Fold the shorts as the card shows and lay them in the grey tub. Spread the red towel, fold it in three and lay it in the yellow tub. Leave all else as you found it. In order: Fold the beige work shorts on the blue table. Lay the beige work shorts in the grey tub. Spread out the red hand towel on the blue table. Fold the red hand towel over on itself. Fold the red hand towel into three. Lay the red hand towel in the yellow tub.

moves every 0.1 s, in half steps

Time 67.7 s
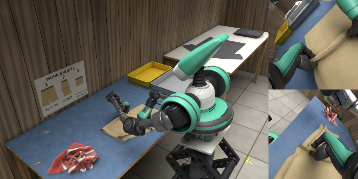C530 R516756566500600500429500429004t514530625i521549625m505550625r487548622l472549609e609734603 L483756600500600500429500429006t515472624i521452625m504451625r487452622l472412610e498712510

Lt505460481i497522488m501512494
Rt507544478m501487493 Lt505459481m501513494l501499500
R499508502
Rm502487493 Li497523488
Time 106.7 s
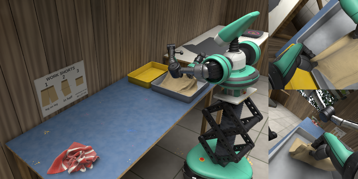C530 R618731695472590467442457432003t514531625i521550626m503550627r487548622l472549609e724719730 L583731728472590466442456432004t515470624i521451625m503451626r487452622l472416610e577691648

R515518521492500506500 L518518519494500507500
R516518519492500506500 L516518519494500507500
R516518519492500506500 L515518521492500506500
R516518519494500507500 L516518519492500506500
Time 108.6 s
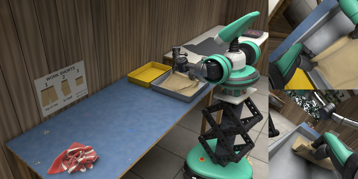C530 R625741704463581456447442438003t514532625i521551626m503550627r487548622l472549609e734722724 L590741737463582456447442438004t515470624i521451625m503452626r487452622l472416610e591687662

Rt502511496i500504499m501512500r499517501l498517502 Lt501490497i500494500m500487501r499483501l500502500
Rt501488500i500522500m501520499r500529501l499524501 Lt500510500i500477501m500476501r500474500l500502500
Rt501481501i499525499m500521499r500521499l501524499 Lt500516500i500473500m501472501r500478500l499500500
Rt501477501i499524498m500515498r501510498 Lt499520500i499476498m502480498r500485499l500500499
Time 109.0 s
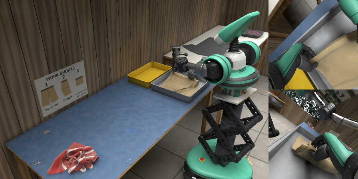C530 R625741704463581455447442438028t515525624i521568626m504568626r487573623l471572611e734722724 L590741737463582456447442438030t516476624i521432626m503430627r487429623l472418610e591687662

Rt500489500i500511499m500510499r501506498l502508499 Lt499510500i499489499m501492498r501492499l500502499
Rt500498500i500502500 Lt500502500i500498500r501496499
Rt500502500r500504500
hold
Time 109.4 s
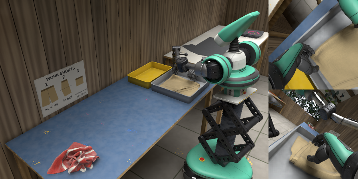C530 R625741704463581455447442438048t515515625i521578625m504578625r488578621l473580610e734722724 L590741737463582456447442438048t515485624i521422625m504422625r488422622l472420609e591687662

hold
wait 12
R505496503 L505496503
R508492510 L508492510
R512486516 L512486516e516476517
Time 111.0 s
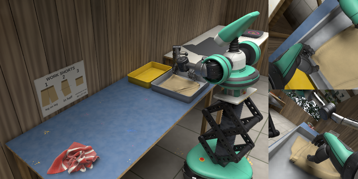C530 R626740706463581455447442438047t515516625i521578625m504578625r487579621l473580610e735722724 L591740738463582456447442438048t515484624i521422626m504422625r488422622l472420609e593687663

R514482518 L514482518e518468517
R514478516502500499500 L514476516e519468515
R512472516 L512472516502500499500e517470513
R511466513505500497500 L511464513505500497500e505470505
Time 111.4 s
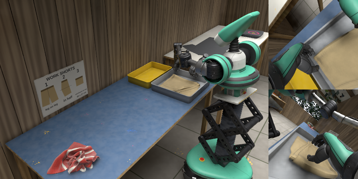C530 R629734710463582457447443437047t515516625i521578625m504578625r487579621l473580610e737719726 L594734742463582457447443437047t515484624i521422626m504422625r488422622l472420609e597680667

R508462508505500495500 L508460510505500495500e496472499
R505458505510500492500 L504456507508500492500e482474489
R503454503513500489500 L503454505513500489500e466478481
R502454501514500485500 L500454500516500486500
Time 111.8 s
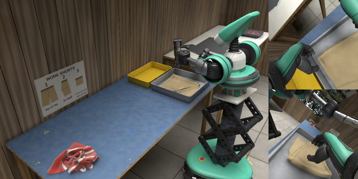C530 R631725711469588464443452433047t515516625i521578625m504578625r487579621l473580610e737714730 L595725744469587463443452433047t515484624i521422626m504422625r488422622l472420609e593674665

R499454496516500486500 L497454495517500484500
R492456490519500484500 L492456490519500484500
R488460484519500482500 L488460484519500482500
R485464479519500482500e456472528 L485466479519500482500
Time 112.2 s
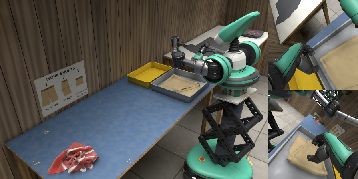C530 R629717709480595477438469428047t515516625i521578625m504578625r487579621l473580610e731708736 L594716742480595476438469428047t515484624i521422626m504422625r488422622l472420609e582674657

R483468479519500484500e452472525 L481470478519500484500
R483474479516498486500 L483474479516500486500
R485478479516498488500 L484478481514500487500
R488482484513500491500 L488480484511500488500
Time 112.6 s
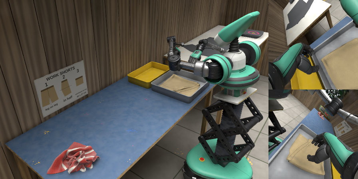C530 R626711705490599489436485424047t515516625i521578625m504578625r487579621l473580610e720703740 L591711738490599488436484425047t515484624i521422626m504422625r488422622l472420609e573676647

R491484487510500492500 L491484485509500490500
R496490493505500495500 L494492492506500493500
L497496497
hold
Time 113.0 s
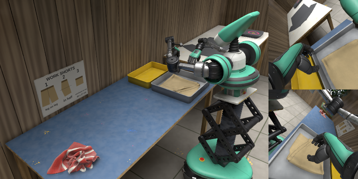C530 R625710704493599492436490424047t515516625i521578625m504578625r487579621l473580610e716701741 L590709737494599492436490424047t515484624i521422626m504422625r488422622l472420609e570678644

R500498500500500500500
hold
hold
hold
L502500501
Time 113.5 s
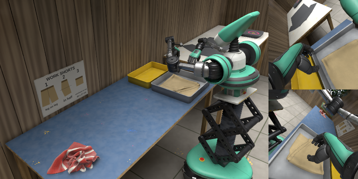C530 R625710704494600493436490424047t515516625i521578625m504578625r487579621l473580610e715701741 L590709737494599492436489424047t515484624i521422626m504422625r488422622l472420609e571678644

L502502501
hold
hold
hold
